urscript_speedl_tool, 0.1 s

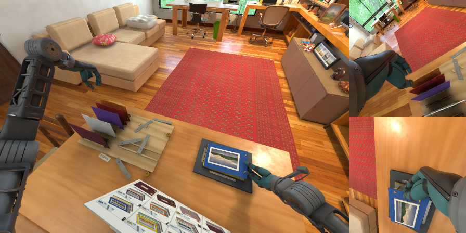R 336 605 239, -53 29 79, 41 91 -5, 0, tips 16 40 124, 23 53 126, 6 52 124, -10 43 55. L -397 386 550, -1 100 -6, -34 -6 -94, 20, tips 15 -29 124, 24 -64 125, 6 -65 125, -10 -40 66. Base. Camera 666, 0 75 66, 100 0 0

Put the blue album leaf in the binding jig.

speedl(in_tool([0.003, 0.008, -0.002, -0.01, -0.01, -0.03]), a=5) # right
rq_move(255) # right
set_thumb([0.002, -0.069, 0.030]) # right
set_index([0.020, 0.062, 0.020]) # right
set_middle([0.000, 0.020, 0.010]) # right
set_ring([0.000, 0.000, 0.000]) # right
speedl(in_tool([0.000, 0.000, 0.000, 0.00, 0.00, 0.00]), a=5) # left
rq_move(202) # left
set_thumb([0.000, 0.000, 0.000]) # left
set_index([0.000, 0.000, 0.000]) # left
set_middle([0.000, 0.000, 0.000]) # left
set_ring([0.000, 0.000, 0.000]) # left
set_base([0.000, 0.000, 0.00])
